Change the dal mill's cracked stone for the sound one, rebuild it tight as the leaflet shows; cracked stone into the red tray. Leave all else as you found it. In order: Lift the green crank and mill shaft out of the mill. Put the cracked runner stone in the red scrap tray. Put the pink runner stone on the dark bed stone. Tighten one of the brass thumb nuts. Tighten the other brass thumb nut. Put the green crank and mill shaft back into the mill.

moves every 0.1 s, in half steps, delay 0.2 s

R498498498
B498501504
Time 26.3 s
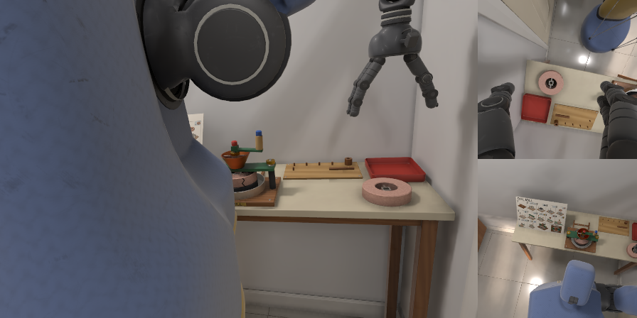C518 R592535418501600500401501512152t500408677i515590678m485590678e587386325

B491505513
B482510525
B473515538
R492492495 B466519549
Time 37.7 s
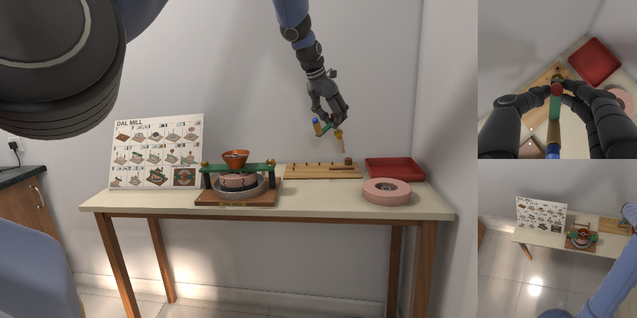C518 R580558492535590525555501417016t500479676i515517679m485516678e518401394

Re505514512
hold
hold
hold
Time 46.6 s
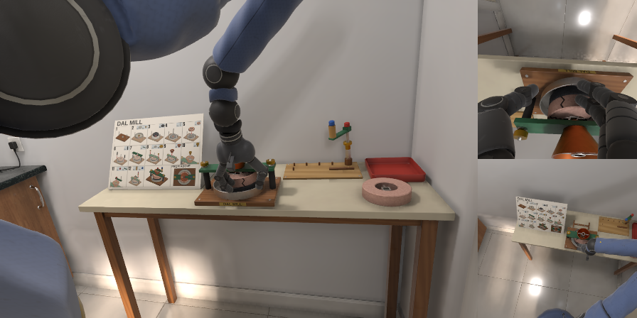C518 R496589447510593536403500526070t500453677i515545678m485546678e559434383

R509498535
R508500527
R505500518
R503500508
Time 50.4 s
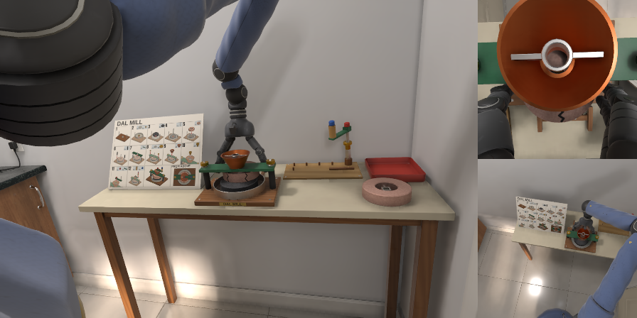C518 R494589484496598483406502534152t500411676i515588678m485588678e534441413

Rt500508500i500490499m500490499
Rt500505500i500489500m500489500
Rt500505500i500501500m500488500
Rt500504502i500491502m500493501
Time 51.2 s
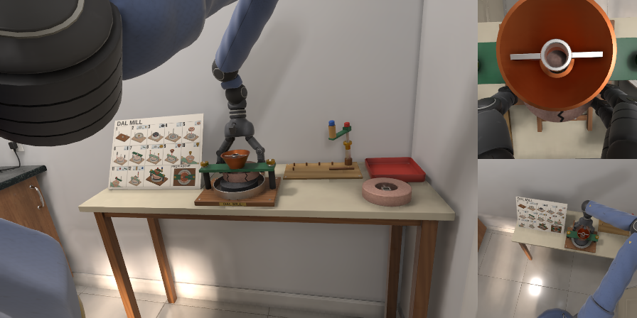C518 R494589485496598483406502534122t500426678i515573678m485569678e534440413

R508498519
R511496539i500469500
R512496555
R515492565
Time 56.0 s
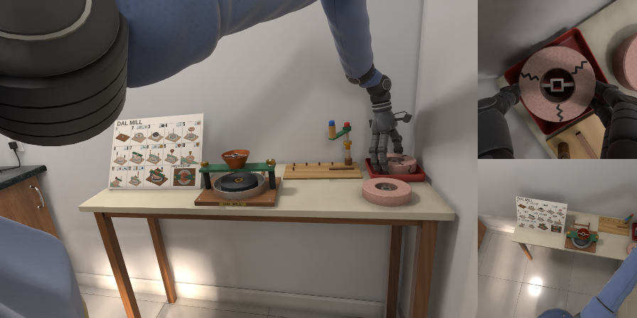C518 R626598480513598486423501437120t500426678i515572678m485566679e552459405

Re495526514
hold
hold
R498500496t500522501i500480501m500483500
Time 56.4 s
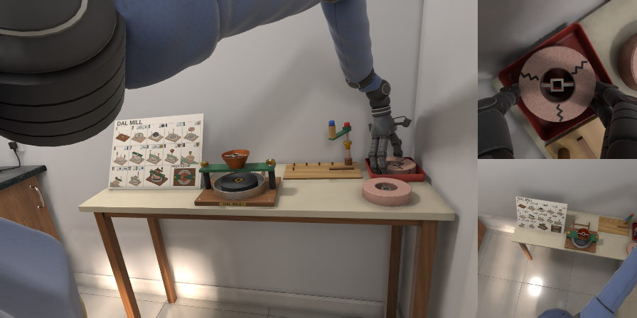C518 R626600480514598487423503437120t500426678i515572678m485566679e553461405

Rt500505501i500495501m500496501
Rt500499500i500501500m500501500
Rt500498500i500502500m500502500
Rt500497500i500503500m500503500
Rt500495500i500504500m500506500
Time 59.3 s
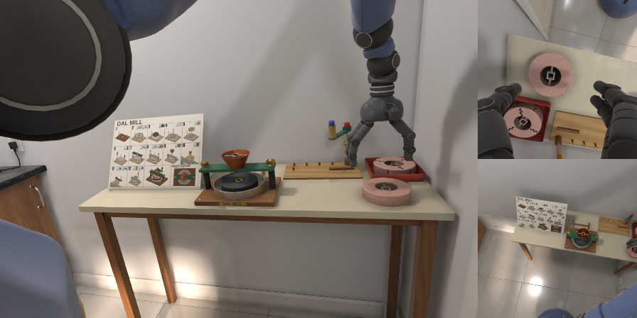C518 R595577438501600500401501513132t500422676i515577678m485576678e553410367

R498498500498500500500
hold
hold
R514516495t500498500i500502500m500502500
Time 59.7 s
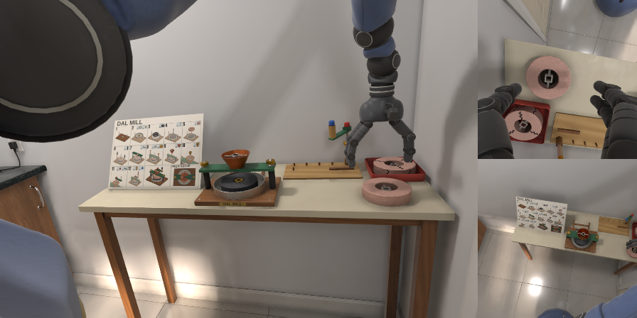C518 R595577437500600500401500515132t500422676i515577678m485576678e553410365

R525540492t500491501i500510500m500510500
R531564491
R527574492t500494500
R515572493i500501500
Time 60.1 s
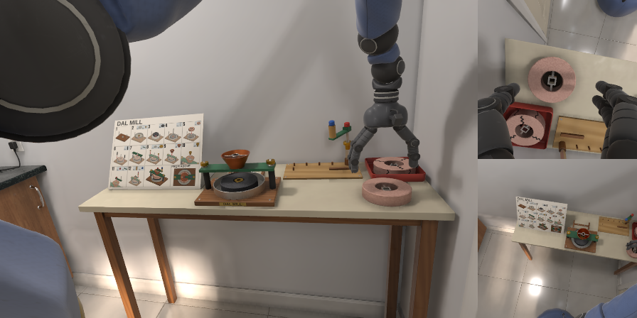C518 R598583436500600500401500515145t500416677i515584678m485583678e556413366

R504562496
R500544496
R498526496
R498510496
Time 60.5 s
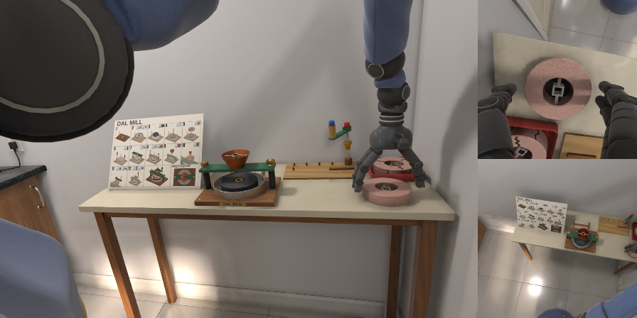C518 R602598436500600500401500515152t500412677i515587678m485586678e562425370

hold
hold
hold
R500496498
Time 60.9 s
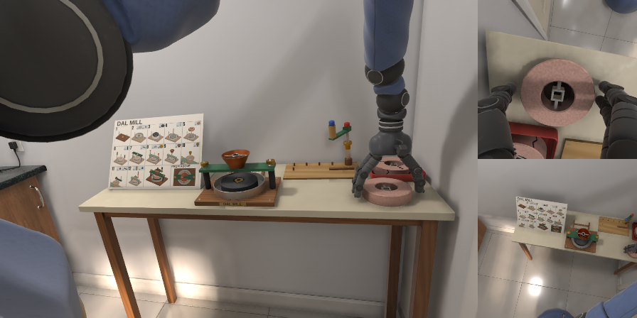C518 R601601436500600500401500515152t500412677i515587678m485586678e563427371

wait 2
Rt500505500i500496500m500496500
Rt500513500i500488500m500488500
Rt500512500i500488500
Rt500509500i500489500m500489500
Rt500505500i500489500m500501500
Rt500494500i500501500m500499500
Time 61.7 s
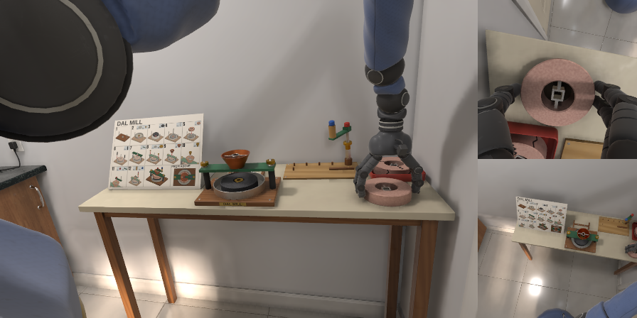C518 R601601436500600500401500515128t500424677i515574678m485576678e563427371

Rt500506503i500492502m500490502
Rt500521503i500481502m500479502
Rt500533502i500473501m500472502
Ri500474501
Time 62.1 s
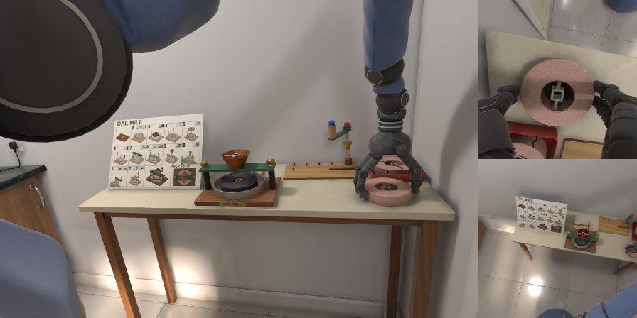C518 R601601436500600500401500515126t500424678i515572679m485574679e563427372

R502494498t500533500i500471500m500470501
R500476498
R500454498
R496428498e483464491
R488406495e477454488
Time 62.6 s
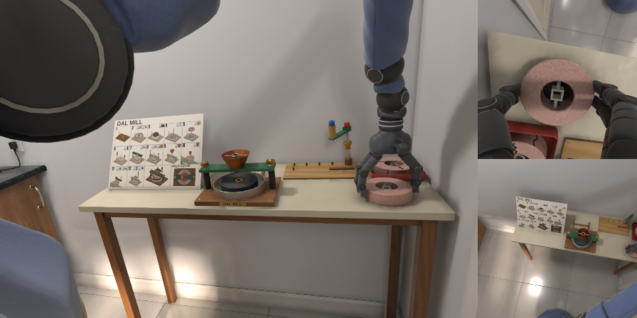C518 R601599436500600500401500515123t500425678i515570679m485572679e562427371

R453414490e475452484
R415438487e475458486
R388466485e479470492
R376484482e484480495
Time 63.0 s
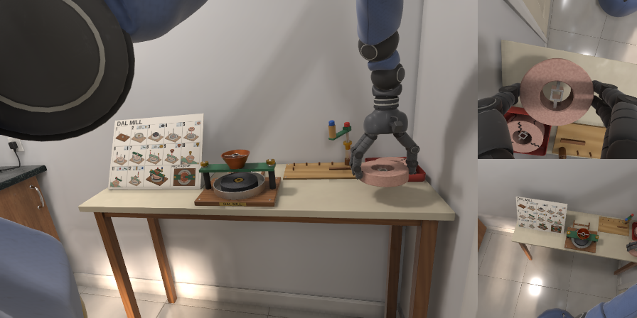C518 R594584434500600500401500515123t500425677i515569678m485572679e557414366

R370490478e486486499
R370490478e486488503
R370488478e488490505
R370488478e489498509
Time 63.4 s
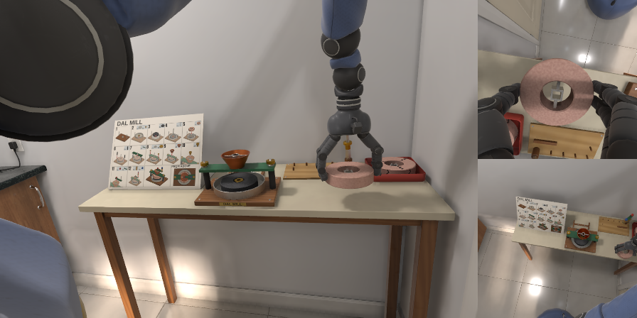C518 R568582431501600500401501515123t500425677i515569678m485572679e551406364

R370488478e489498511
R372490480e491504515
R372490486e492510523
R375494492e491514533
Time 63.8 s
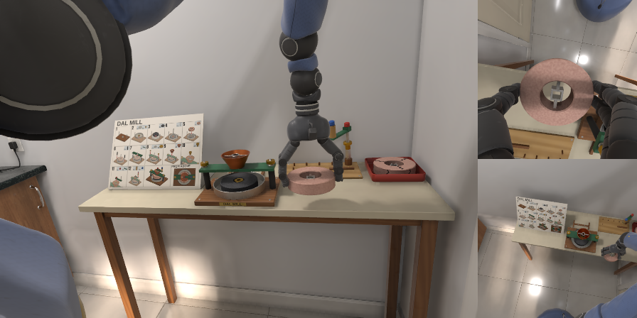C518 R539581427501600500401501515123t500425677i515569678m485572679e547403364

R380496500e487520543
R382498506e484524551
R385500511e483530558
R389500517e479532562
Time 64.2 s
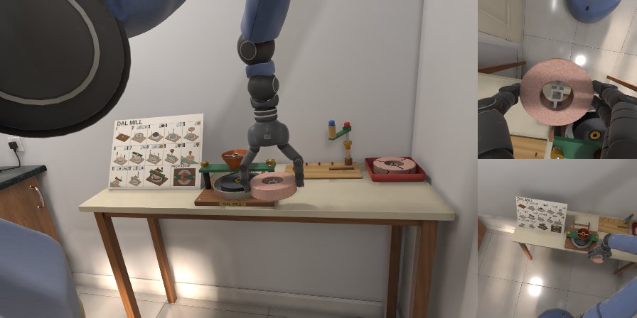C518 R513582427501600500401501515123t500425677i515569678m485572679e544404371

R391502523e473534566
R402502528e469534565
R435504543e474534554
R471506559e485532541
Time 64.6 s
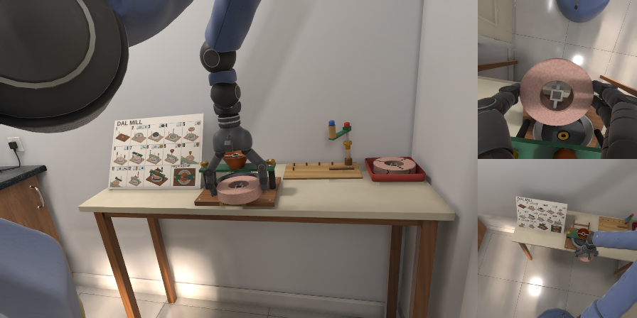C518 R489584432501600500401501515123t500425677i515569678m485572679e538409385

R499504562e494528529
R513502557e498524522
R514498551e499520518
R512494543e497518514
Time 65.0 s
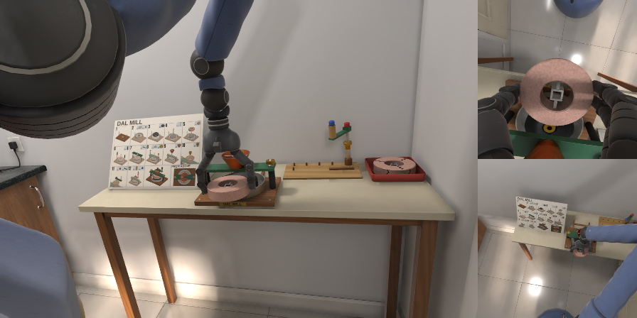C518 R483587445500600499401501515123t500425677i515569678m485572679e533415396

R511492541e493516515
R511494537e495516514
R509494531e495514514
R506494524e497514512
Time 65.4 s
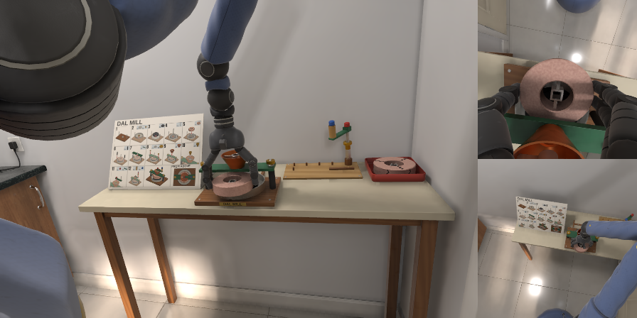C518 R486588455500600499401500514123t500425677i515569678m485572679e532417399

R503492512e499510508
Re499508508
hold
hold
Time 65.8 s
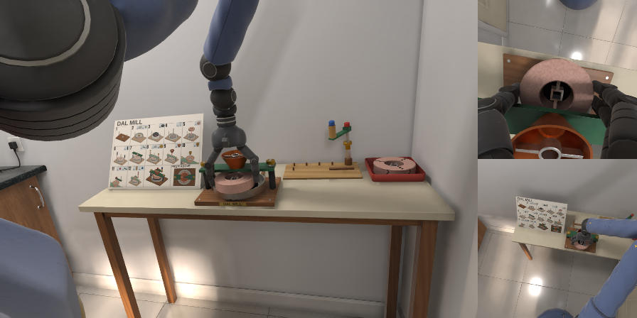C518 R487588459500600500401500514123t500425677i515569678m485572679e531419400

R500498496t500518502i500486501m500486501
Rt500501500i500500501m500500501
Rt500499500i500502500m500502500
Rt500498500i500502500m500502500
Rt500497500i500503500m500503500
Rt500496500i500506500m500505500
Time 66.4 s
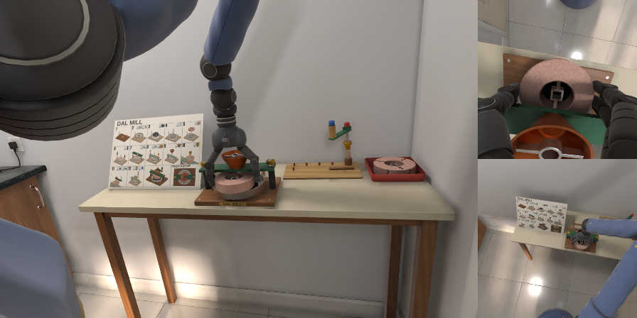C518 R487588459500600500401500514128t500423677i515572679m485574679e532419400

R500496498t500498500
Rm500501500
R497496482502500500500
R488496453508498497500e509494487
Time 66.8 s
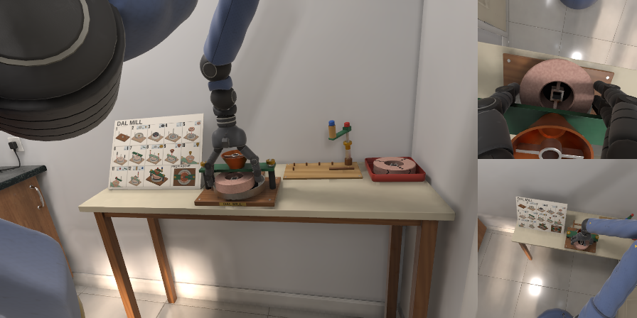C518 R487589459500600500401500514137t500419677i515577679m485579679e532419401

R484496431514498497500e510488479
R484494423514498497500t500501500
R487496441510496497500
R494498472
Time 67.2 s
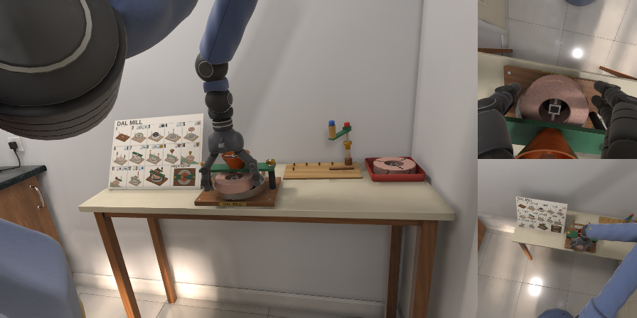C518 R485589449502600507401501513136t500419677i515578679m485579679e533416397

hold
hold
hold
Rt500507500i500492500m500493500
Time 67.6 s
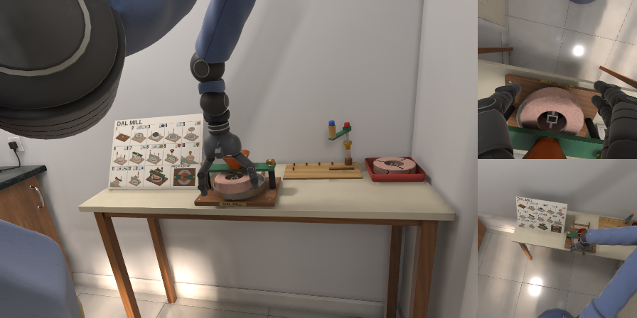C518 R484589444503599510401501512135t500420677i515578679m485579679e534415395

Rt500513502i500486502m500486502
Rt500513501i500486501m500486501
Rt500511500i500488500m500487500
Rt500509499i500491499m500491499
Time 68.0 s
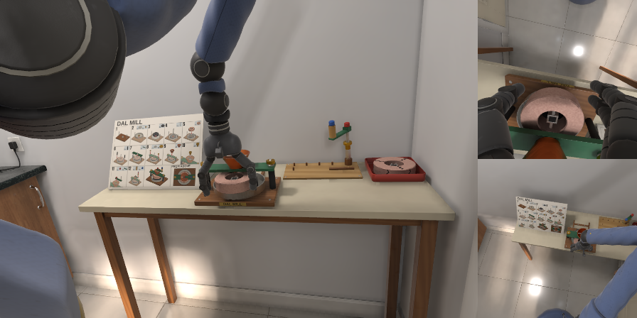C518 R484588444502599510401501512117t500429678i515568680m485569680e534415395

Rt500508499i500492499m500491499
Rt500508499i500495499
Rt500504499
hold
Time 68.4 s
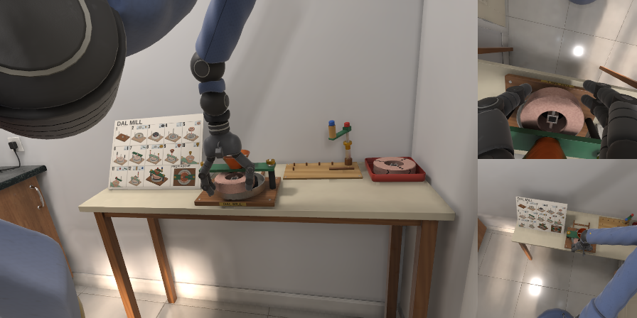C518 R484589444502599510401501512093t500441677i515556679m485556679e534415395

hold
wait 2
R501496508
R502498520
R505498534
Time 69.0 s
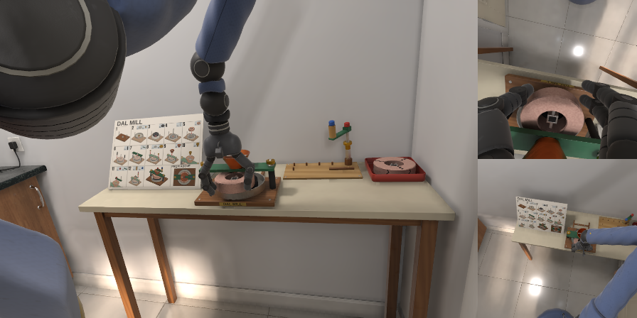C518 R484588444502600510401501512088t500444676i515554678m485555679e534415395

R507498542
R510496547502502500500t500502500m500498499
R509496541t500504501m500496499e495510514
R506496530502500500500t500505501m500494499e493508513
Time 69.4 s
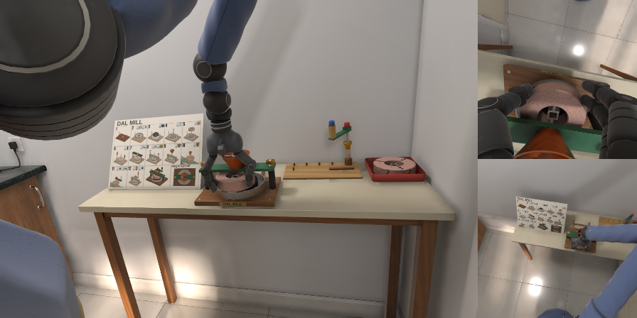C518 R485589452502600509401501512090t500443676i515554678m485556678e533417397

R503496518t500506501m500492499
R501496508t500507500m500489499
Rm500487500
hold
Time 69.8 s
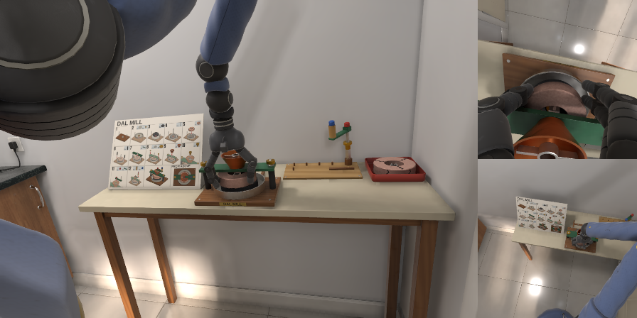C518 R487589458503600509401502513089t500444677i515554678m485557677e532417399

hold
hold
R502496500
R504496502
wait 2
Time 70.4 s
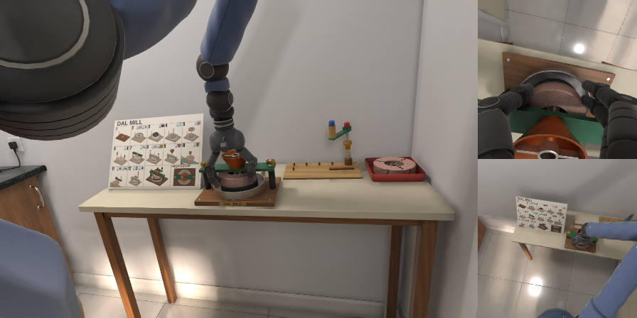C518 R487589458503599510401502513089t500444677i515554678m485556678e532417399

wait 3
R497488482t500500499m500499500
R487476465500496500500t500499500m500499500
R462458457500478498500t500497500i500502500m500503500
R436444459498456496500t500495500i500505500m500505500e459454491
